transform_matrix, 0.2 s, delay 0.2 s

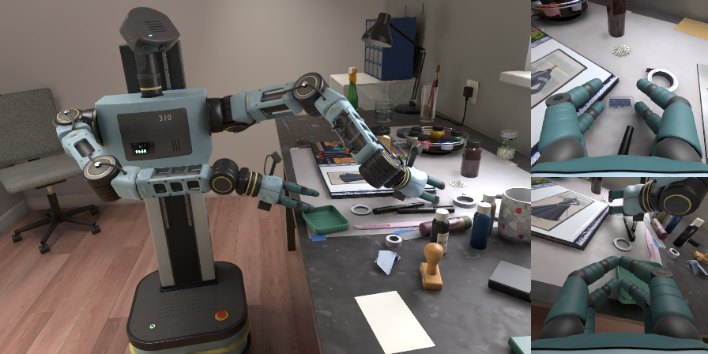R 417 389 38, 11 93 -36, 96 0 29, 0, tips 19 -8 130, 19 7 130, -19 8 131, -19 -8 130. L 419 691 29, -40 77 -50, 89 46 0, 44, tips 19 30 131, 19 -30 131, -19 -30 131, -19 31 131. Camera 1258 179 457, -92 11 -38, 15 99 -7
right matrix: -0.269 0.956 0.113 0.417 0.374 -0.004 0.927 0.389 0.887 0.292 -0.357 0.038; gripper: 0.000; thumb: 0.019 -0.008 0.130; index: 0.019 0.007 0.130; middle: -0.019 0.008 0.131; ring: -0.019 -0.008 0.130
left matrix: -0.228 0.889 -0.398 0.419 0.445 0.458 0.769 0.691 0.866 -0.001 -0.500 0.029; gripper: 0.044; thumb: 0.019 0.030 0.131; index: 0.019 -0.030 0.131; middle: -0.019 -0.030 0.131; ring: -0.019 0.031 0.131

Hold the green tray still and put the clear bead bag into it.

right matrix: -0.269 0.957 0.113 0.417 0.375 -0.004 0.927 0.389 0.887 0.291 -0.357 0.038; thumb: 0.019 -0.007 0.130; index: 0.019 0.006 0.130; middle: -0.019 0.006 0.130; ring: -0.019 -0.006 0.130
left matrix: -0.246 0.889 -0.387 0.419 0.471 0.458 0.754 0.692 0.847 0.003 -0.531 0.028; gripper: 0.033; thumb: 0.019 0.025 0.131; index: 0.019 -0.025 0.131; middle: -0.019 -0.025 0.131; ring: -0.019 0.026 0.131
